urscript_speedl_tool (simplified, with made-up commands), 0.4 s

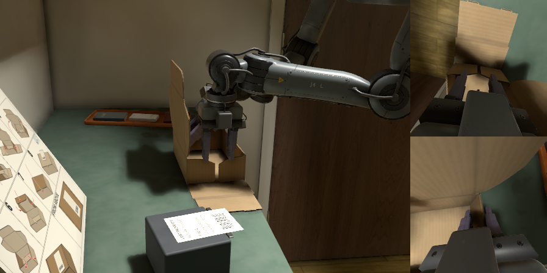R -39 394 1123, -67 75 1, -20 -19 96, 31. L 40 364 917, -1 100 0, -98 -1 -21, 51. Base. Camera 1242, 1 33 94, 100 -2 0

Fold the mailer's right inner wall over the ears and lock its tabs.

right: speedl(in_tool([-0.019, 0.000, 0.017, 0.00, 0.00, -0.02]), a=5)
right: rq_move(189)
left: speedl(in_tool([0.000, 0.000, 0.000, 0.00, 0.00, 0.00]), a=5)
left: rq_move(116)
set_base([0.000, 0.000, 0.000])
